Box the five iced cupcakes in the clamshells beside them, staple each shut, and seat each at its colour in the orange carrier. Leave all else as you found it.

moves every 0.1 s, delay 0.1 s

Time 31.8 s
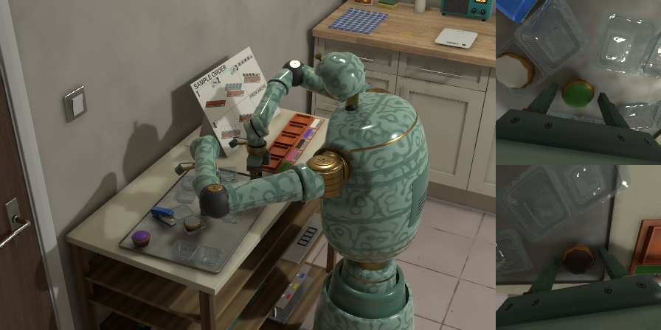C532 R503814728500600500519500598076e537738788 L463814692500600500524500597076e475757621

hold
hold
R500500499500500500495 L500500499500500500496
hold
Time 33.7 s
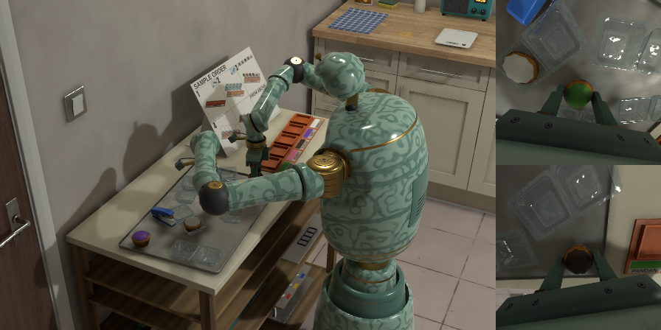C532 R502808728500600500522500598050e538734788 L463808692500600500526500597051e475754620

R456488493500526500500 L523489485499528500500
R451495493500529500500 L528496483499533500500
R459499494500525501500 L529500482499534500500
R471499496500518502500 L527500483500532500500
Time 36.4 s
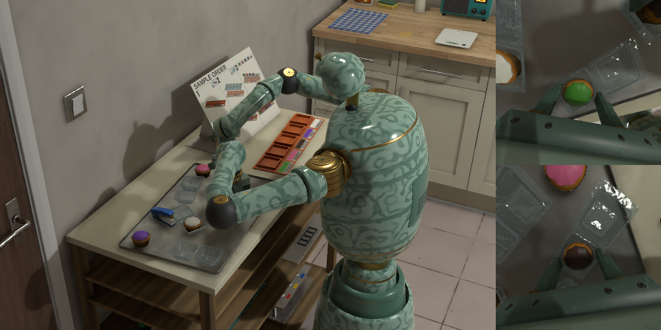C532 R479812724500600501565500576063e531737771 L483812682500600500585500552064e480758610

R500479504500498500500
R499477518500488500500
R498481534499478499500
R497489548499471499500
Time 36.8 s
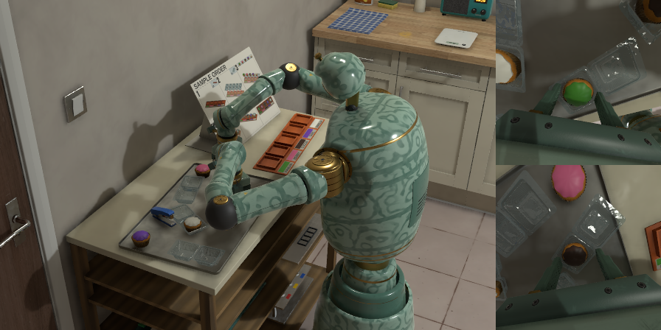C532 R479804729500600501555500583063e532734774 L483812682500600500585500552064e480758610

R496496553500468500462
R496499552500467500500
R497500548500469500500
R497500539501476500500
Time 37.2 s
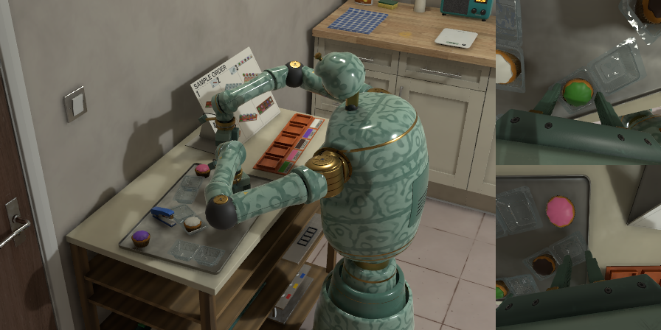C532 R477802751500600500513500599025e537738788 L483812682500600500585500552064e480758610

R498500527501483500500
R499500513501491500500
hold
R501499500
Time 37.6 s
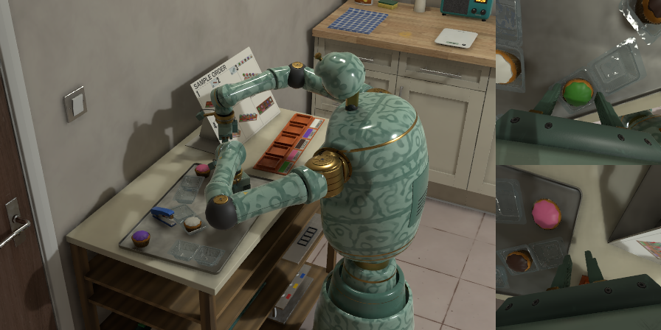C532 R476803761500600500491500600025e540742794 L483812682500600500585500552064e480758610

hold
R500500500
R495505501
R492511501499501500500
R494520501
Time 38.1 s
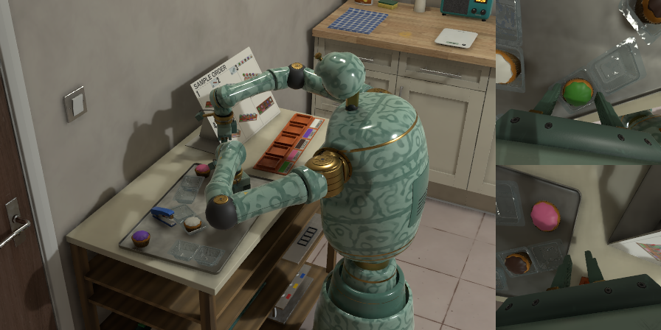C532 R475804761500600500492500600025e540743794 L483812682500600500585500552064e480758610

R498526500
R500524500
R500518499
R501509497
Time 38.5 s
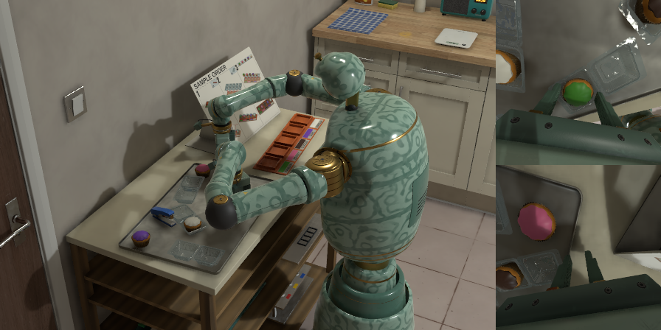C532 R474814762500600500493500600025e538749792 L483812682500600500585500552064e480758610

R502503495
R501499494
R501496494
R501484494
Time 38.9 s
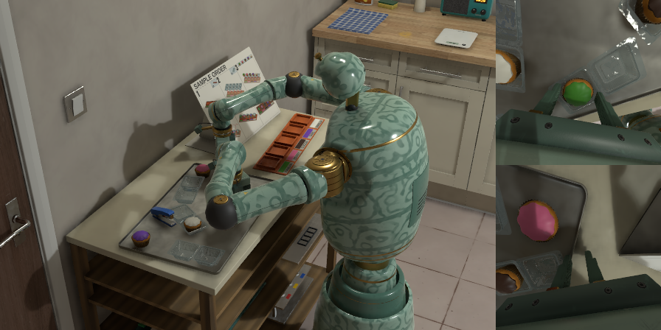C532 R474815759500600500493500600025e538750792 L483812682500600500585500552064e480758610

R501472492
R501466487
R502468482
R503474477
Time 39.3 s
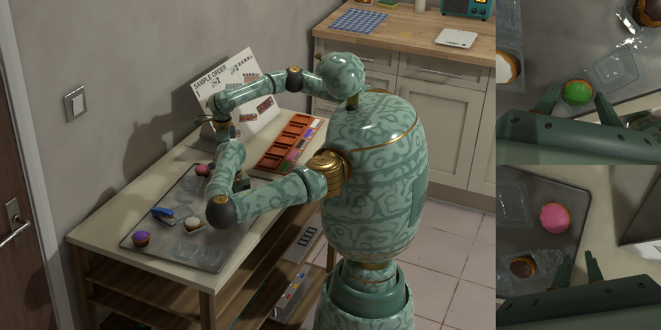C532 R474804755500600500493500600025e537744791 L483812682500600500585500552064e480758610

R503479474
R502483470
R502487468
R503494467
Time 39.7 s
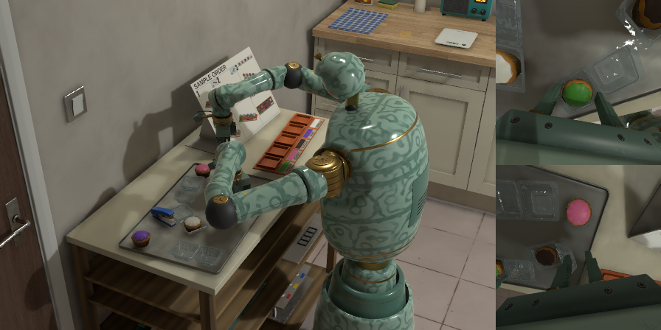C532 R475796744500600500493500600025e535738785 L483812682500600500585500552064e480758610

R503501467500500500514
R502507471
R502512477500500500518
R502518484
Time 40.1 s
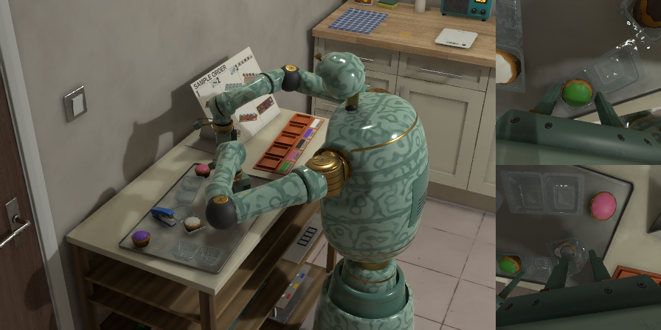C532 R476797731500600500493500600054e532737777 L483812682500600500585500552064e480758610

R501523488500500500518
R501525489
R501524491
R501515494
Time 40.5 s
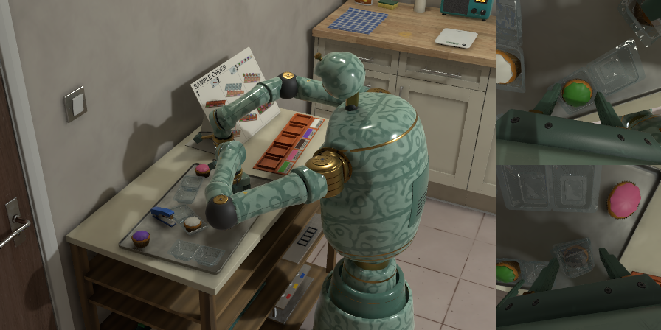C532 R476806726500600500493500600076e530742773 L483812682500600500585500552064e480758610

hold
hold
hold
hold
R500499500500500500482 L500488499e500497499
